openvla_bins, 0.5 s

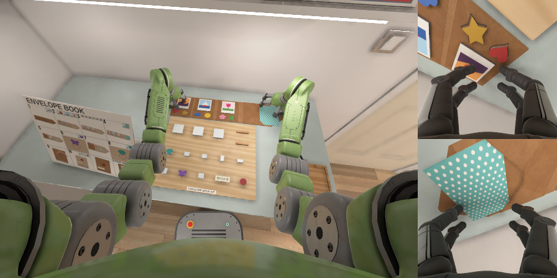R 329 -167 849, -2 6 100, -89 -46 1, 86, tips 18 -51 146, 18 51 146, -18 51 146, -18 -51 147. L -178 -200 875, 1 11 99, -90 42 -3, 40, tips 19 28 147, 18 -28 146, -18 -28 146, -18 28 146. Base. Head 0 60. Camera 688, 0 -50 -87

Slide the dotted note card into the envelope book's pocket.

101 124 130 128 128 128 169 128 128 128 128 128 128 128 128 128 128 128 128 128 128 128 128 128 128 89 128 128 128 128 128 128 128 128 128 128 128 128 128 128 128 128 128
